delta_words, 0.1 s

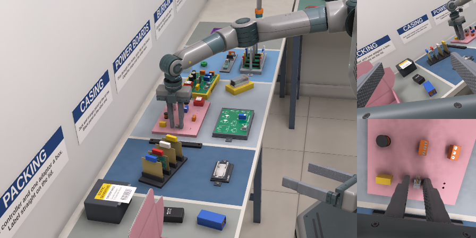R -83 1085 1711, 0 100 0, 97 0 -25, 26. L 253 834 1042, -77 7 64, 63 28 73, 128. Base. Camera 1871, -4 53 85, 100 7 0

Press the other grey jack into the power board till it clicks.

R right 0 tipaway 0 close 26 L tipaway 0 B500500500
